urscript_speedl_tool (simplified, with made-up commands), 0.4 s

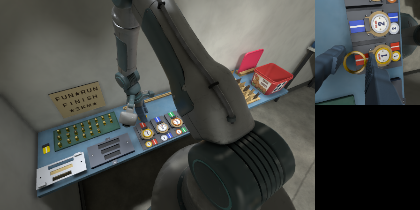R -65 660 519, 22 97 -10, 1 -10 -99, 45. Base. Camera 733, 0 73 68, 100 0 0

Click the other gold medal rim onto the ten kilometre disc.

speedl(in_tool([0.212, -0.085, 0.040, -0.41, -0.13, 1.78]), a=5)
rq_move(145)
set_base([0.000, 0.000, 0.000])
